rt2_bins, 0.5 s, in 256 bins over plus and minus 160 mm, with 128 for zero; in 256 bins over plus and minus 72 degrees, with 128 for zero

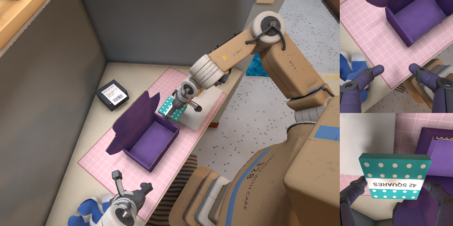R 470 -165 104, 34 1 -94, -5 100 0, 90, tips 0 -56 146, 0 50 147. L 380 185 168, 28 -27 -92, -57 -82 7, 42, tips 0 30 146, 0 -29 146. Base. Camera 256 164 730, 29 -42 -86, -82 -57 0

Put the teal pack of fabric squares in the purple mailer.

0 130 221 128 128 128 124 103 128 131 127 128 125 127 128 128 128 128 128 128 169 128 128 128 128 128 128 128 128 128
